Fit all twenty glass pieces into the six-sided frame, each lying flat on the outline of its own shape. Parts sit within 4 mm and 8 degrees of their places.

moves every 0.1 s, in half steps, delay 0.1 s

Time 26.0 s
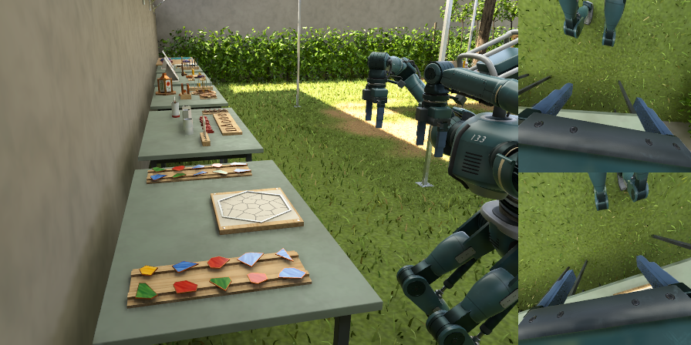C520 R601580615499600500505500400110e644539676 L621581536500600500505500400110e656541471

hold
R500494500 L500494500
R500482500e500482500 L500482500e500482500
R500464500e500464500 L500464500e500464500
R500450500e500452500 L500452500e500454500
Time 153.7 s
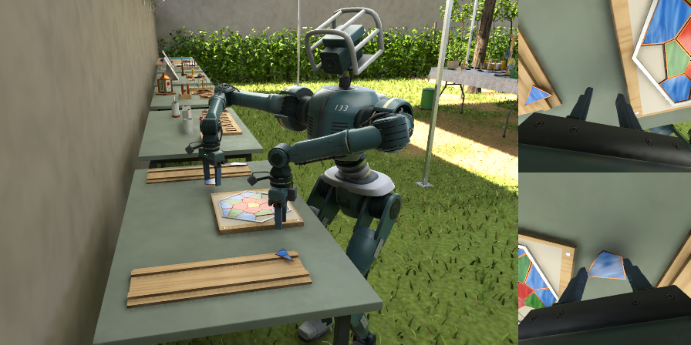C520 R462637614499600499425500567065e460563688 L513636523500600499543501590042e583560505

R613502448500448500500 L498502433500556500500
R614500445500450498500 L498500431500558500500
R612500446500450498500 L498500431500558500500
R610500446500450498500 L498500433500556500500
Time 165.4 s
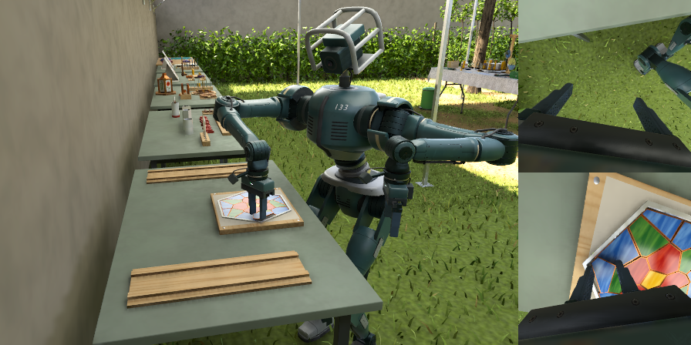C520 R498640549500600499435501576039e468566617 L588626504499600500517500599110e663575520

hold
R508502497500498500500
R515504495500496500500
R513504496500496500500
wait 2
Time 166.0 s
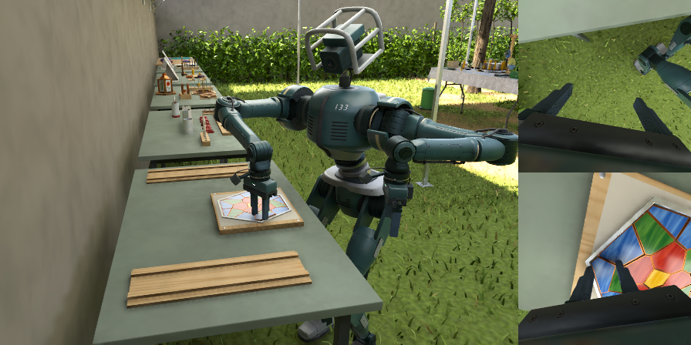C520 R500640549500600499433501574039e469566616 L588626504499600500517500599110e662575520

hold
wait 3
R500500500500500500510
R500500500500500500506
hold
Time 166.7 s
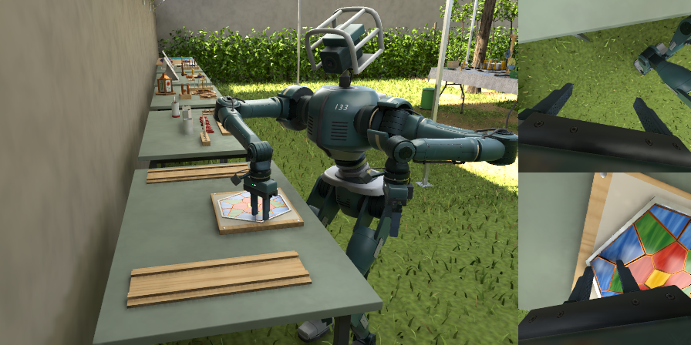C520 R500640549500600499433501574045e469566616 L588625504499600500517500599110e662575520

hold
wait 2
R500490500
R498478502500500500540
R487466517500502500540
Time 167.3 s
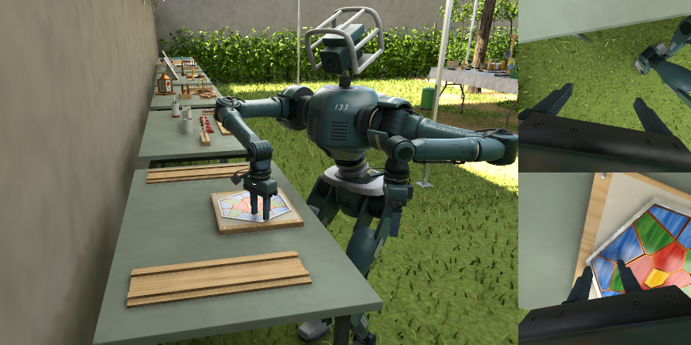C520 R500638549500600499433501574046e469565616 L588626504499600500517500599110e662575520

R471458533500504500540
R456442550500506500540
R446430562500508500540
R442424565500508498537
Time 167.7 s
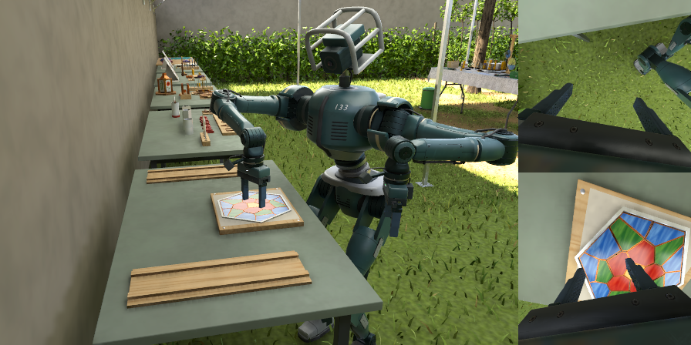C520 R491627558500600499436501577082e463559628 L588626504499600500517500599110e662575520

R444428565502508498500
R456444550502506500500
R469462534
R487482517
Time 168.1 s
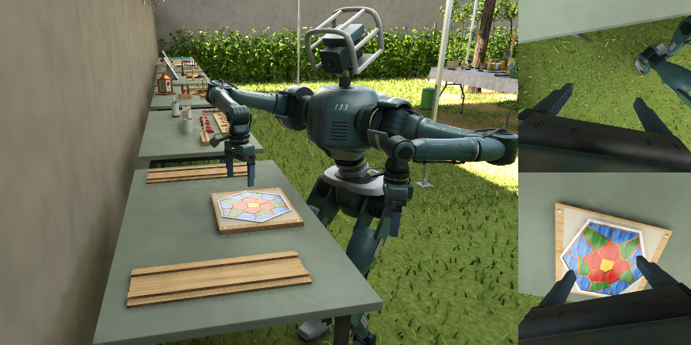C520 R482615569500600499440501580110e459554642 L588625504499600500517500599110e662575520

R495494505500502500500
hold
hold
hold
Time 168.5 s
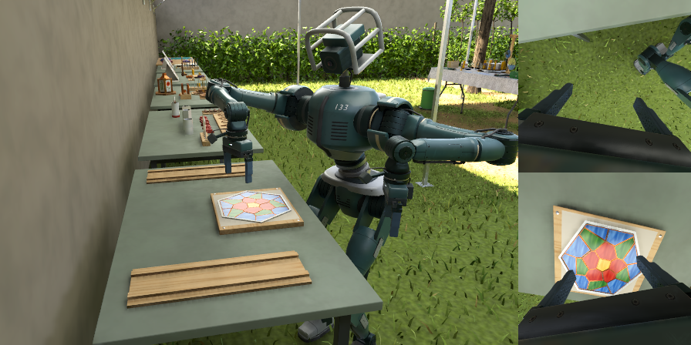C520 R481614569500600499440501580110e459553643 L588625504499600500517500599110e663575520

hold
hold
R500500500
hold
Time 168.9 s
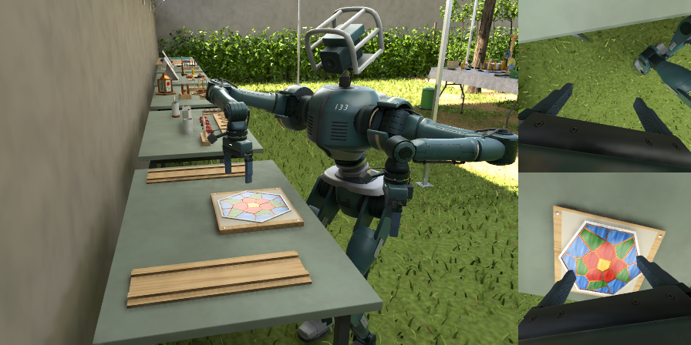C520 R481614569500600499440501580110e459553642 L588625504499600500517500599110e662575520

hold
hold
hold
hold
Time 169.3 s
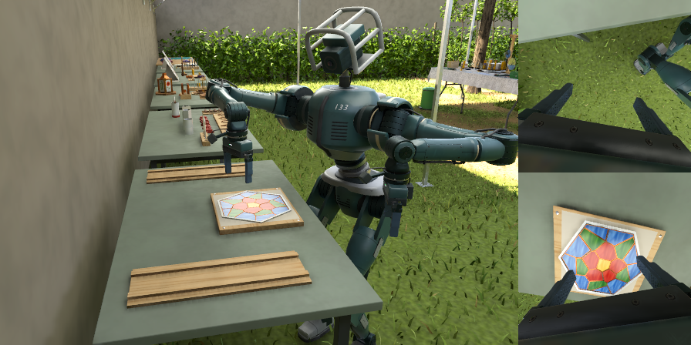C520 R481614569500600499440501580110e459553642 L588625504499600500517500599110e662575520

done
